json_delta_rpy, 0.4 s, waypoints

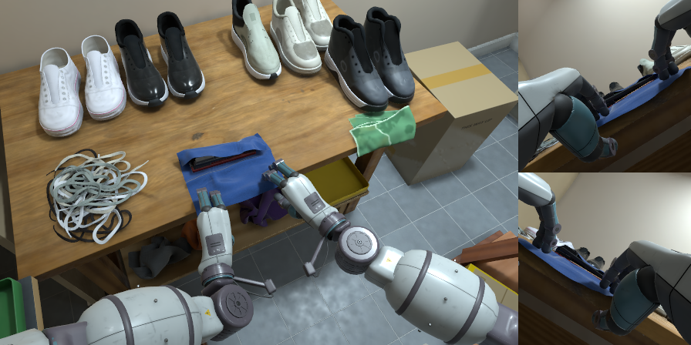R 560 -23 752, 76 14 -64, 63 11 77, 42, tips 21 27 153, 30 90 155, 6 89 154. L 563 139 752, 76 -14 -63, -62 12 -77, 43, tips 21 -27 153, 29 -90 155, 6 -89 155. Base. Camera 169 221 1495, 50 -25 -83, -43 -90 1

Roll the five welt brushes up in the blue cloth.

{"right": {"position": {"x": 4.6, "y": 0.1, "z": -1.1}, "rotation": {"roll": 0.0, "pitch": 0.9, "yaw": 0.0}, "thumb": {"thumb_x": -0.1, "thumb_y": 0.2, "thumb_z": -0.2}, "index": {"index_x": 0.0, "index_y": -0.9, "index_z": 0.0}, "middle": {"middle_x": 1.0, "middle_y": -1.0, "middle_z": 0.0}}, "left": {"position": {"x": 4.2, "y": 0.6, "z": -1.4}, "rotation": {"roll": 0.4, "pitch": 1.0, "yaw": 0.5}, "grip": 0.34, "thumb": {"thumb_x": 0.3, "thumb_y": 0.1, "thumb_z": 0.0}, "index": {"index_x": 1.0, "index_y": 2.2, "index_z": -1.0}, "middle": {"middle_x": 0.1, "middle_y": 0.4, "middle_z": -0.2}}, "base": {"forward": 0.1, "left": 0.0, "turn_left": 0.0}}
